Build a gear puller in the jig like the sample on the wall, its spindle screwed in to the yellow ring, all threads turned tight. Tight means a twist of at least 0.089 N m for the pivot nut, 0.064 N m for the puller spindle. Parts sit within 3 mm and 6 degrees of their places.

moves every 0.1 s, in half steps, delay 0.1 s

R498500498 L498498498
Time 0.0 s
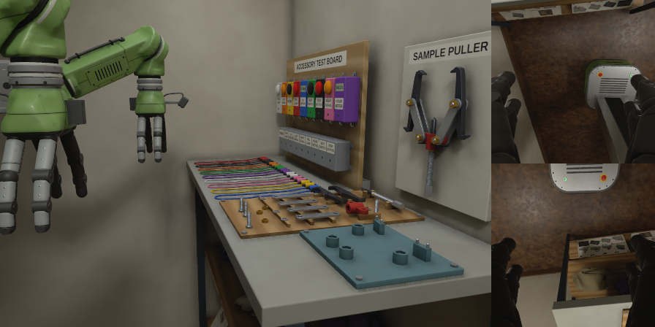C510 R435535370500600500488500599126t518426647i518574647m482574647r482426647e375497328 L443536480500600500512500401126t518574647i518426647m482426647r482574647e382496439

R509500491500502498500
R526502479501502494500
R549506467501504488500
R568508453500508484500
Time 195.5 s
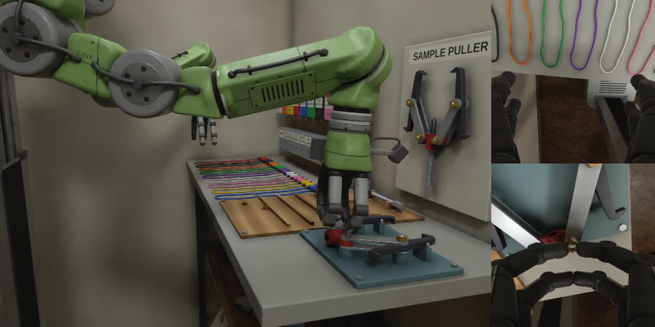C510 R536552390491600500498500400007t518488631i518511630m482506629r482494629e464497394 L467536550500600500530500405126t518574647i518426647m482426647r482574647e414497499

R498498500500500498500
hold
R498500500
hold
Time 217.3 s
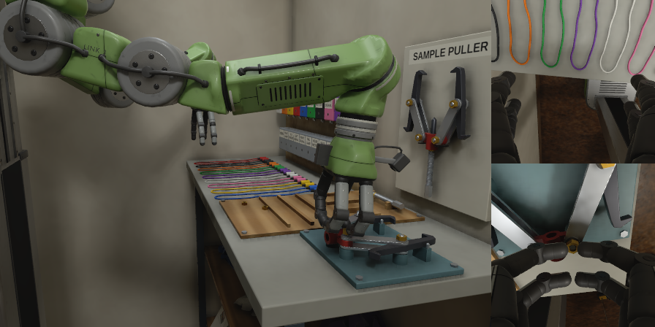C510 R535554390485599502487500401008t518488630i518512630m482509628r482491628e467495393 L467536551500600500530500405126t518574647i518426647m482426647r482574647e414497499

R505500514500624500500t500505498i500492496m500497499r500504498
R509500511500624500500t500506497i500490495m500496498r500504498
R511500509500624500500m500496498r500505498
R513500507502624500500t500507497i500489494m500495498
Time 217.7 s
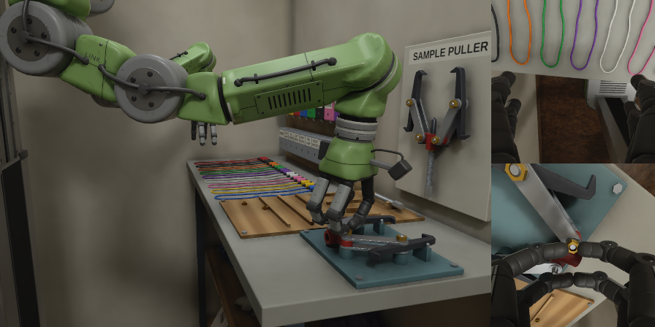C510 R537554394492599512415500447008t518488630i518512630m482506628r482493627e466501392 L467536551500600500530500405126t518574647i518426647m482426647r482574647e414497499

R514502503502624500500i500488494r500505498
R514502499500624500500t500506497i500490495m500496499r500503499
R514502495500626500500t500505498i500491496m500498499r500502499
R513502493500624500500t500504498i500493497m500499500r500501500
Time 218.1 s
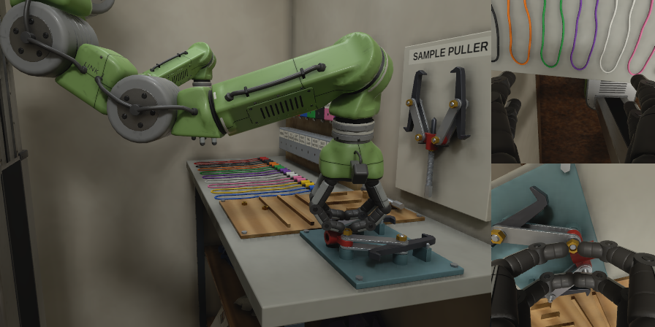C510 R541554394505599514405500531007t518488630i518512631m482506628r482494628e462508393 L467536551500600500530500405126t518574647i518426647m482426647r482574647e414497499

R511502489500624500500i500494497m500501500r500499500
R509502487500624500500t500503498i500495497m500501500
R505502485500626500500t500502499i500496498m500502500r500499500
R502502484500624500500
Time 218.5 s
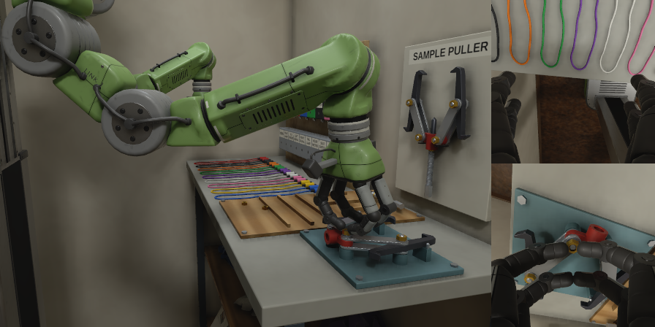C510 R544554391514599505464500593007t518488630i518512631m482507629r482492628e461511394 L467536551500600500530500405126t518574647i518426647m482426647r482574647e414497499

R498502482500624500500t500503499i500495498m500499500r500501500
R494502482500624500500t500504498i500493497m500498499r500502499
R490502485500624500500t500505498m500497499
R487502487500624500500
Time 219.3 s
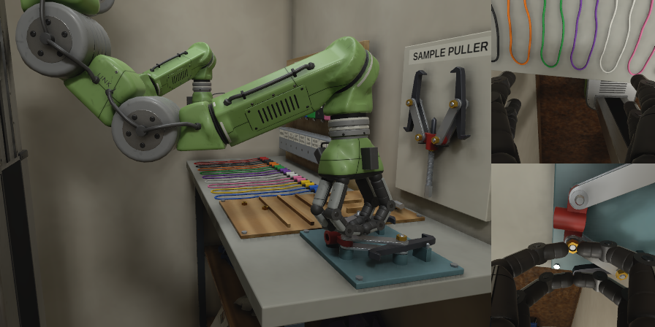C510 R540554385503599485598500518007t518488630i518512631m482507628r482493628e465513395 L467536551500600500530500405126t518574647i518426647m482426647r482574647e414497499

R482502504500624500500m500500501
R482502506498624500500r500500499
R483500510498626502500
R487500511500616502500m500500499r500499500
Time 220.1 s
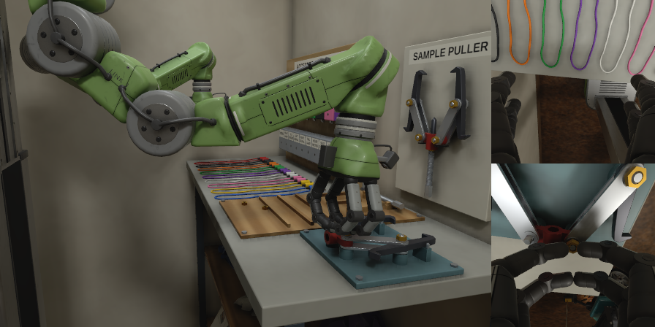C510 R536554388487599494540500408007t518488630i518512631m482507628r482492629e469510394 L467536551500600500530500405126t518574647i518426647m482426647r482574647e414497499

Rt500503499i500495498
R498502500500496500500t500501500i500498500m500500499
R498502498500486500500t500499500i500501500m500501500r500499500
R501502494500446500500t500498500m500502500r500498500
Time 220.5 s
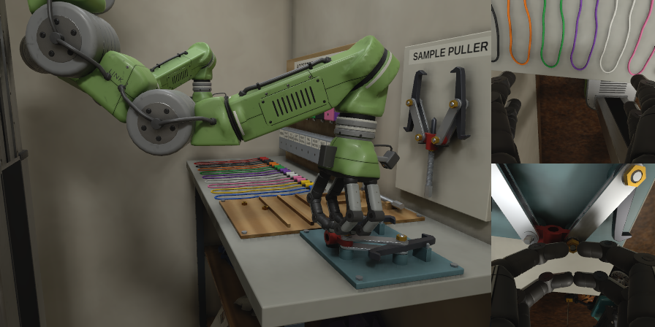C510 R536554388487599494541500409007t518489630i518512631m482507628r482492629e469511394 L467536551500600500530500405126t518574647i518426647m482426647r482574647e414497499

R507502489500402500500t500497500i500502500m500503500r500497500
R511500489500378500500t500497500i500503500m500503500r500497500
R513498491500374500500i500503500m500503500r500497500
R514496495500376500500
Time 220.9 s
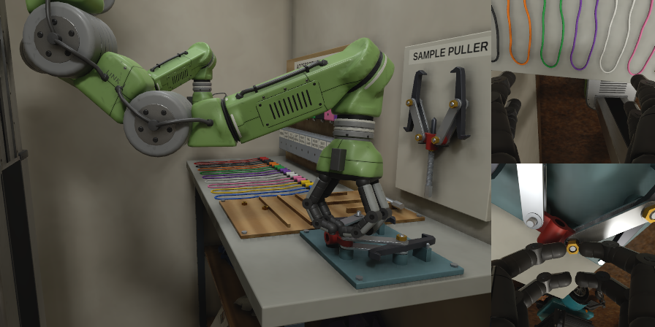C510 R538555386493599487589500455013t518485630i518515631m482510628r482489629e467511395 L467536551500600500530500405126t518574647i518426647m482426647r482574647e414497499

R514498499500376500500i500501500m500503501r500497501e480496502 Le500502500
R514498503500374500500i500499500
R515498505500374498500i500499500m500503502r500497501
R513500509500374498500r500498501
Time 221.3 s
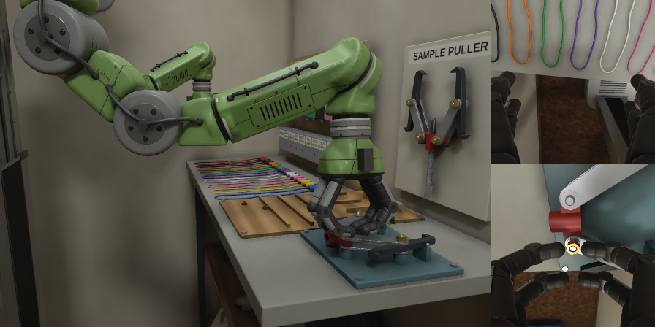C510 R541554386506599487591501542015t518485630i518516631m482513629r482487629e462511395 L467536551500600500530500405126t518574647i518426647m482426647r482574647e414497499

R511498511500374500500
R507500513500376500500
R504498516502376500500
R498500516502374500500
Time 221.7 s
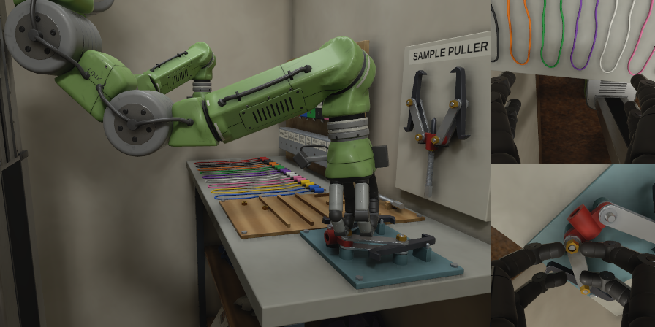C510 R544554389514599496525500597014t518485630i518515631m482515630r482485630e460510394 L467536551500600500530500405126t518574647i518426647m482426647r482574647e414497499

R496498517500374498500
R491500515500374498500
R489498513500374500500
R487498511500374500500
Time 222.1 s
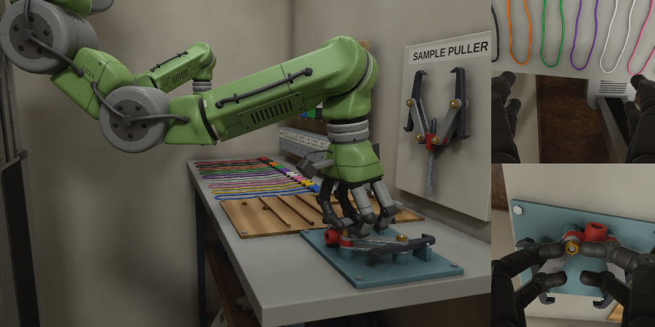C510 R543554393512599509439500580014t518485630i518515631m482515630r482485630e461508393 L467536551500600500530500405126t518574647i518426647m482426647r482574647e414497499

R485498508500374500500
R482498504500374500500
R480498502500374500500
R480500498500374500500
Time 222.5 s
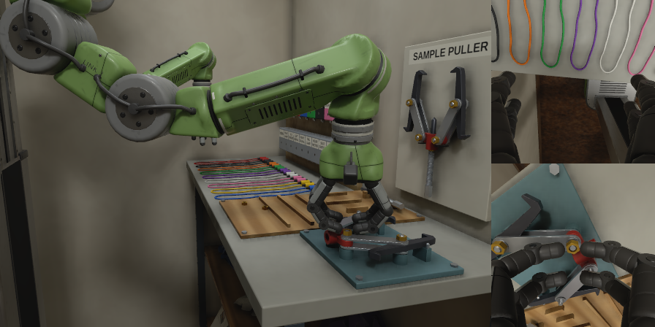C510 R540554394500599515400500503014t518485630i518515631m482515630r482485630e464503392 L467536551500600500530500405126t518574647i518426647m482426647r482574647e414497499

R481500494502374500500
R485498489502374500500
R487498487500374500500
R488498485500374498500
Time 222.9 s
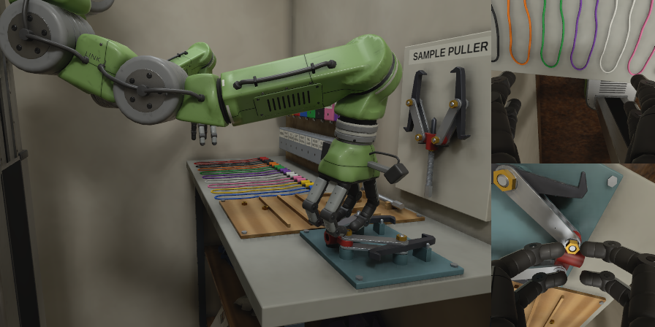C510 R536554393488599510435500424014t518485630i518515631m482515630r482485630e467497393 L467536551500600500530500405126t518574647i518426647m482426647r482574647e414497499

R492498485500374498500
R496498484500374500500
R500498482500382500500
R499500488500422500500
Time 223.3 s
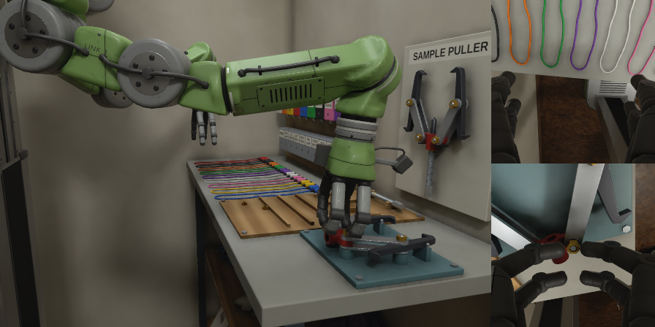C510 R535554389485599497519500402014t518485630i518515631m482515630r482485630e467492394 L467536551500600500530500405126t518574647i518426647m482426647r482574647e414497499

R500500496500468500500
hold
hold
R498498498500504500500t500503500i500497500m500497500r500502500
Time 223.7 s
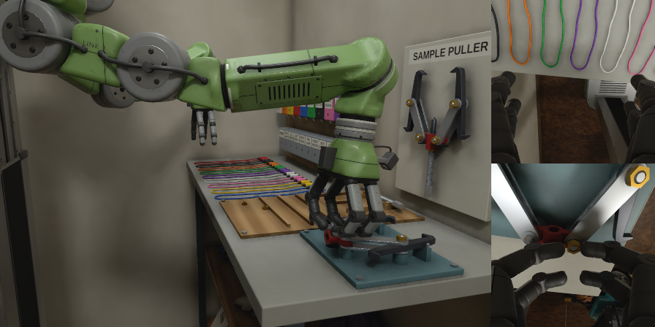C510 R536554388486599494542500409014t518485630i518515631m482515630r482485630e467491394 L467536551500600500530500405126t518574647i518426647m482426647r482574647e414497499

R498498500500506500500t500505500i500495500m500496500r500504500
R498498500500512500500t500501500i500499500m500499500r500501500
R496498504500526500500t500503498i500495497m500495497r500505497
R497498508500562498500r500504498
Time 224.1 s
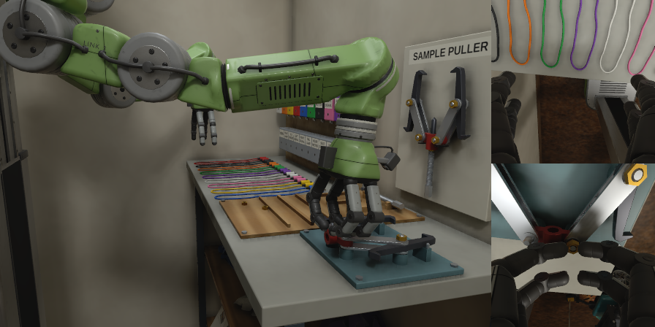C510 R536554388486599495535500406010t518487630i518513631m482512630r482487630e467491394 L467536551500600500530500405126t518574647i518426647m482426647r482574647e414497499

R497500514500600498500m500496498
R500500516500620500500t500503499i500494497m500497499r500503499
R502500516500624500500t500504499i500493497m500497499r500503499
R507500513500624500500t500505498i500492496m500497499r500504499
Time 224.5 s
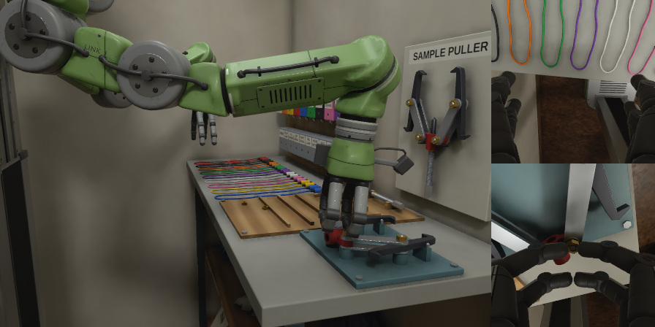C510 R536554391486599505467500406008t518488630i518513630m482507628r482492628e467496393 L467536551500600500530500405126t518574647i518426647m482426647r482574647e414497499

R509500511500624500500t500506498i500490496m500496499r500504499
R511500509500624500500t500506497i500489494m500496498r500505498
R513500507500624500500t500507497i500488494m500495498
R514502503502624500500
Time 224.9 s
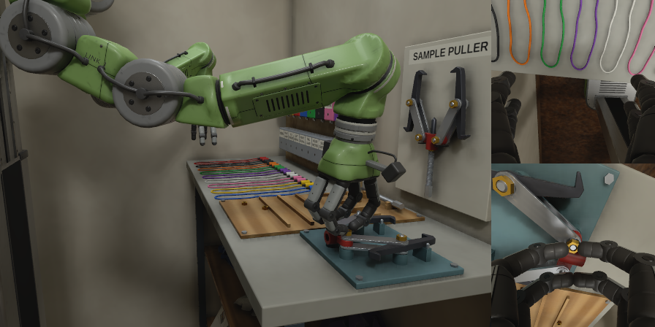C510 R538554394495599513406500465008t518489630i518512631m482506628r482494628e465503392 L467536551500600500530500405126t518574647i518426647m482426647r482574647e414497499

R514502499502624500500t500505497i500490495m500497499r500503499
R514502495500626500500t500504498i500492496m500499500r500501500
R513502493500626502500i500493496m500500501r500500499
R511502489500626500500t500503499i500494497m500501501r500499500
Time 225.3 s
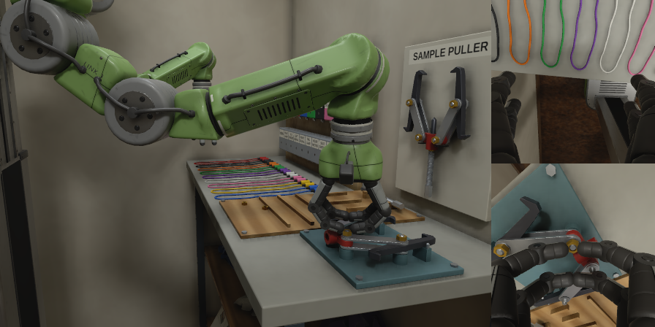C510 R542554394508599512414500551008t518488630i518512631m482506628r482493629e462508393 L467536551500600500530500405126t518574647i518426647m482426647r482574647e414497499

R507502487500624500500i500495497
R505502485500624500500m500501500
R502502484500624500500r500499501
R498502484500624500500
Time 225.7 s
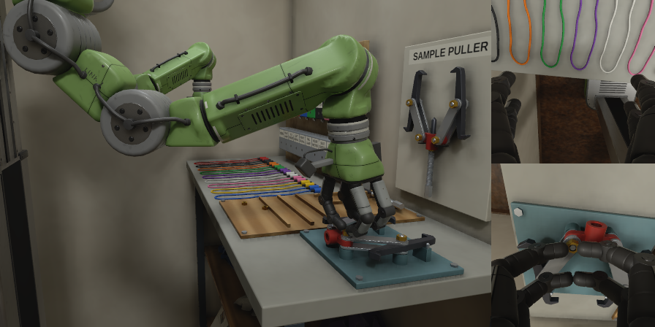C510 R544554390515599502485500599008t518488630i518512631m482507629r482492629e460511394 L467536551500600500530500405126t518574647i518426647m482426647r482574647e415497499

R494502484500626500500r500501500
R490502485500626500500i500494497m500499499
R487502487500624500500
R485502489500624500500
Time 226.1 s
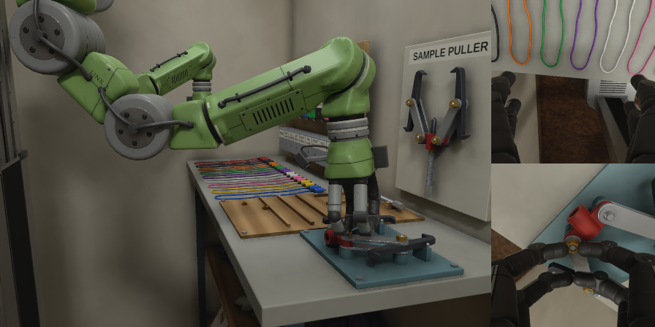C510 R543554387511599490567500574008t518488630i518512631m482507629r482492629e462512395 L467536551500600500530500405126t518574647i518426647m482426647r482574647e415497499

R483502492498624500500
R482502496498626500500
R482502500500626500500
R482502504500624502500
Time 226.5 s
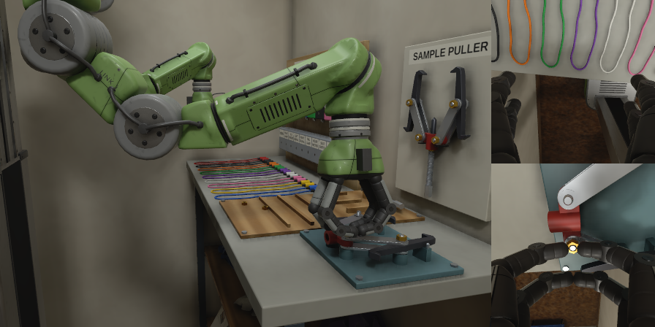C510 R540554385500599485600499495008t518488630i518512631m482507628r482492629e466512395 L467536551500600500530500405126t518574647i518426647m482426647r482574647e414497499

R482502506500624502500
R485502510500624502500
R487500511500616500500
R491500507498576500500
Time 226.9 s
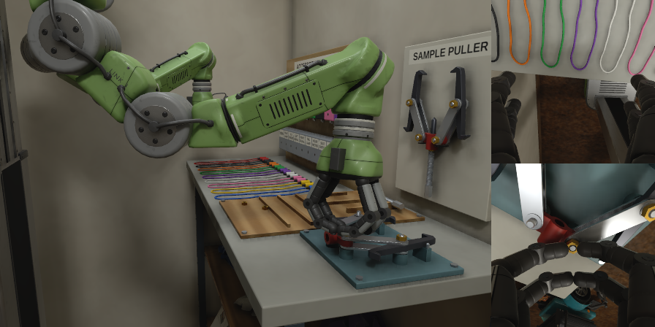C510 R536554387488599492560500420007t518488630i518512631m482507628r482492629e469511394 L467536551500600500530500405126t518574647i518426647m482426647r482574647e414497499

R494500503498532502500
hold
hold
R498502498500496500500t500502499i500496498
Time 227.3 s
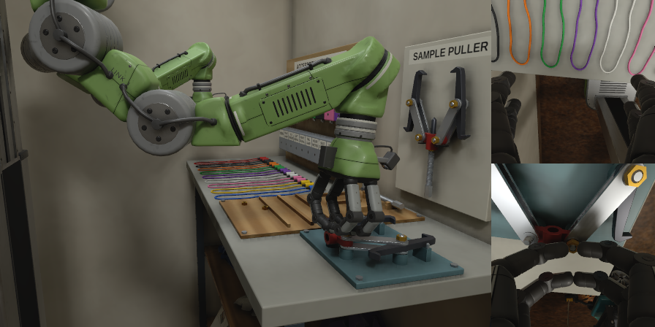C510 R536554388486599494540500408007t518488630i518512631m482507628r482492629e469510394 L467536551500600500530500405126t518574647i518426647m482426647r482574647e414497499

R498502498500486500500t500501500i500499499
R501502494500446500500t500499500i500501500m500501500r500499500
R507500489500404500500t500498500m500502500r500498500
R511500489500378500500t500497500i500502500m500503500r500497500
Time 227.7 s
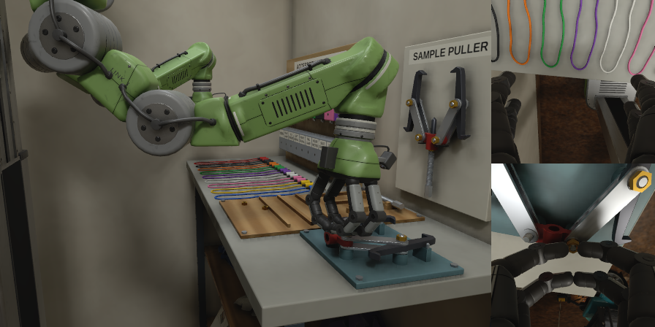C510 R536554387488599491561500421009t518488630i518513630m482508628r482492629e468511395 L467536551500600500530500405126t518574647i518426647m482426647r482574647e414497499

R513500491500374500500t500497500i500503500m500503500r500497500
R514498495500374500500i500503500m500503500r500497500
R516498498500374500500i500501500m500504501r500496501
R514498503500374500500
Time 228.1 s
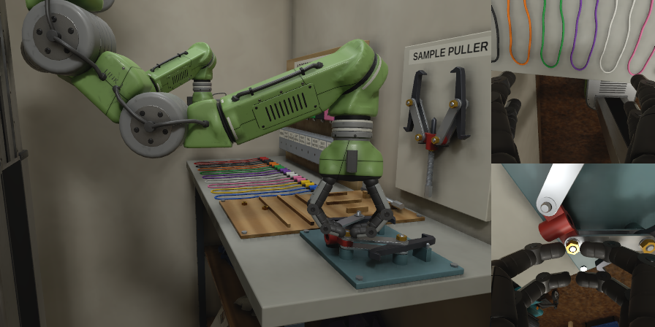C510 R540555385499599485600500498015t518485630i518516631m482511629r482488629e465512395 L467536551500600500530500405126t518574647i518426647m482426647r482574647e414497499

R515498505500374500500m500503501r500497501
R513498509502374500500m500502501
R511498511502374500500
R505500514500376498500m500501501
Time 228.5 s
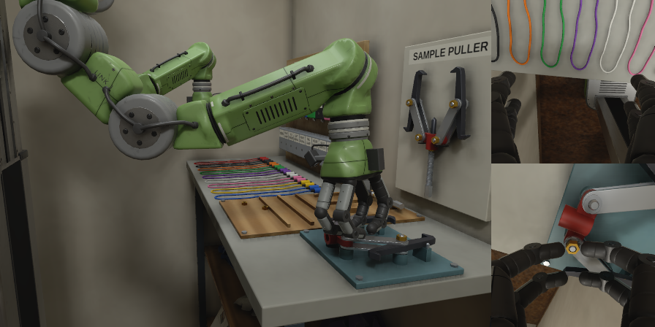C510 R543554387511599491564500577015t518484630i518516630m482514630r482485630e461512394 L467536551500600500530500405126t518574647i518426647m482426647r482574647e414497499

R504498516500376498500
R500498516500374500500
R496498517500374500500
R491500515500374500500
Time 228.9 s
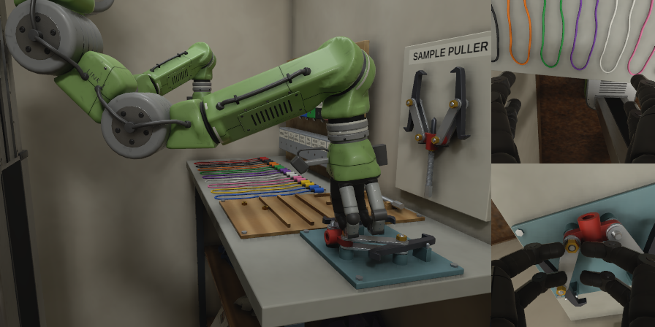C510 R544554391514599503480500598015t518484630i518516630m482515630r482485630e460511393 L467536551500600500530500405126t518574647i518426647m482426647r482574647e414497499

R489498513500374500500
R487498511500374500500
R483498508502374500500
R480498504502374500500
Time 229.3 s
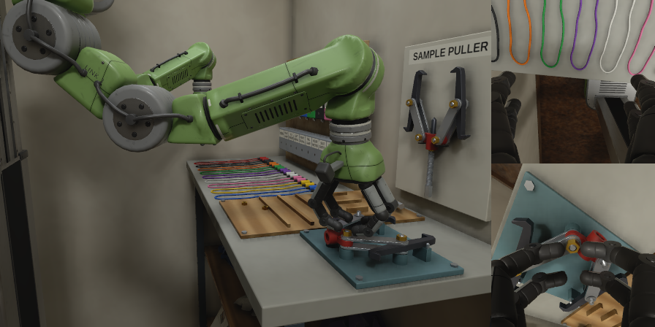C510 R542554394507599513411500546015t518484630i518516630m482515630r482485630e463507392 L467536551500600500530500405126t518574647i518426647m482426647r482574647e414497499

R480498502500374500500
R482500498500374500500
R483500494500372500500
R485498489500372500500
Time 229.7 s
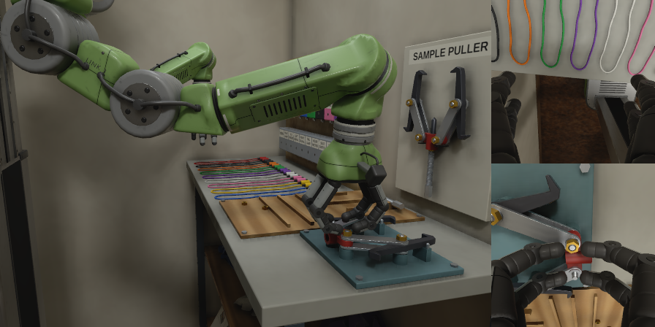C510 R538555394494599513409500459015t518484630i518516630m482515630r482485630e466501392 L467536551500600500530500405126t518574647i518426647m482426647r482574647e414497499

R487498487500374498500
R488498485502374500500
R492498485500374500500
R496498482500374500500
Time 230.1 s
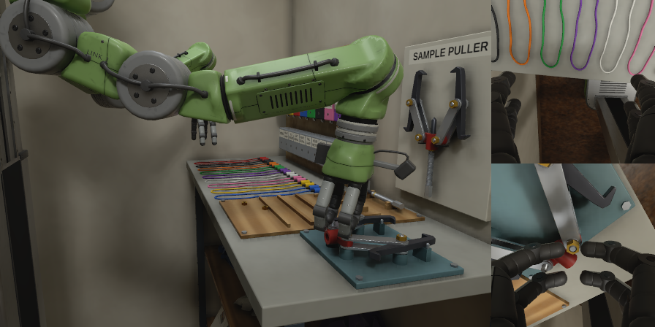C510 R535554391485599504475500403015t518484630i518516630m482515630r482485630e468495393 L467536551500600500530500405126t518574647i518426647m482426647r482574647e414497499

R498500484500382500500
R501498490500424500500
R500498496500470500500
hold
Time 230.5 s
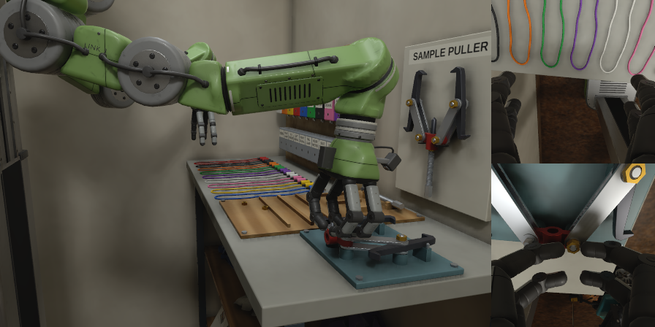C510 R536554388486599494541500409015t518484630i518516630m482515630r482485630e467492394 L467536551500600500530500405126t518574647i518426647m482426647r482574647e414497499

hold
Rt500503500i500497500m500497500r500502500
Rt500505500i500495500m500495500r500504500
Ri500495500m500495500r500504500
Rt500504500i500495500m500495500r500504500
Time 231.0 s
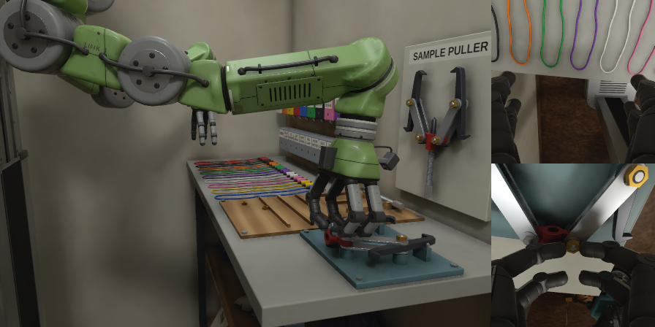C510 R536554388486599494541500409008t518488630i518513631m482512631r482488630e467492394 L467536551500600500530500405126t518574647i518426647m482426647r482574647e414497499

Rt500498500i500500499m500495500r500504501
Rt500498500i500500499m500495500r500504500
Rm500496500r500505500
Rt500504498i500494497m500496497r500505497
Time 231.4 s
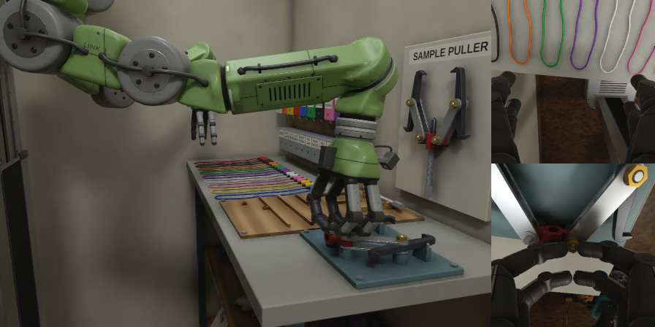C510 R536554388486599494541500409009t518487631i518512630m482506631r482492631e467492394 L467536551500600500530500405126t518574647i518426647m482426647r482574647e414497499

Rm500496497
Ri500494498m500495497r500504497
Rt500504498i500493497m500495497r500505497
R498500500500502500500t500505498i500492496m500494497
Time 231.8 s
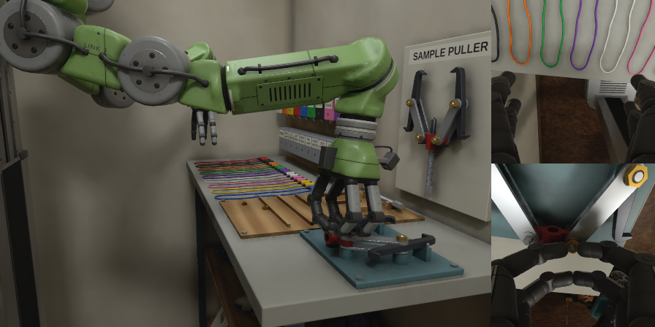C510 R536554388486599494541500409008t518488630i518512631m482505630r482493630e467492394 L467536551500600500530500405126t518574647i518426647m482426647r482574647e414497499

R496500500500508500500i500491495m500493496r500507496
R496500502500524500500t500506497i500490495
R497500506500542500500i500489494m500492495r500508495
R497500510500572500500
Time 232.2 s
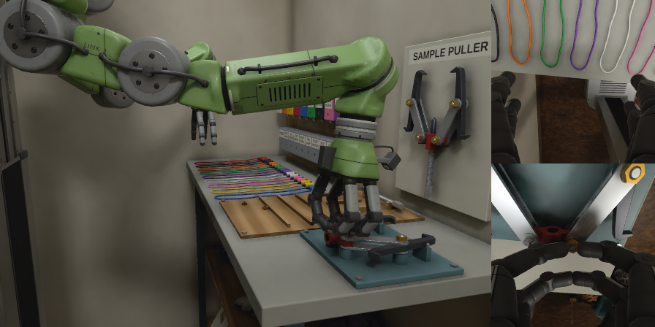C510 R535554388486599495530500405007t518488630i518512631m482505630r482493630e467493394 L467536551500600500530500405126t518574647i518426647m482426647r482574647e414497499

R497500514500600500500t500507496i500488493m500491494r500510494
R499500514500614500500t500508496i500487493m500490494
R503500514500616500500t500508495i500486492m500489493r500511493
R507500513500616500500
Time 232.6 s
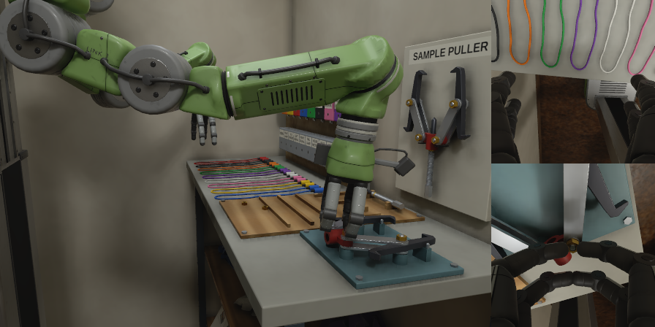C510 R536554391486599506461500408007t518488630i518512631m482505630r482493630e467498393 L467536551500600500530500405126t518574647i518426647m482426647r482574647e414497499

R509500511500616500500t500509494i500484490m500488492r500513492
R511500509500618500500
R513500507500618500500t500510494i500483489m500486491r500514491
R514500503500616500500
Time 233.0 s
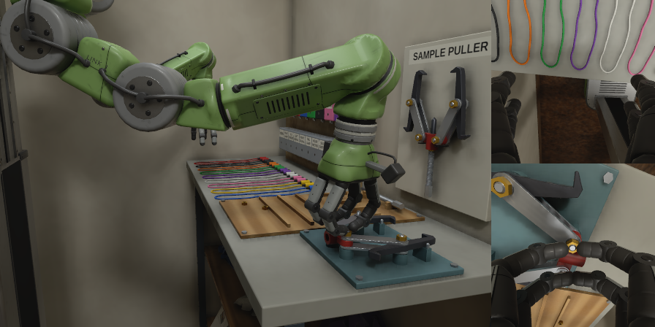C510 R538554394495599514406500466007t518488630i518512631m482505630r482493630e465504392 L467536551500600500530500405126t518574647i518426647m482426647r482574647e414497499

R514500499500616500500t500511493i500481488m500485490r500515490
R514500497500616500500t500512493m500484489r500516489
R512500495500616500500t500512492i500480486m500483488r500517488
R511500491500616500500
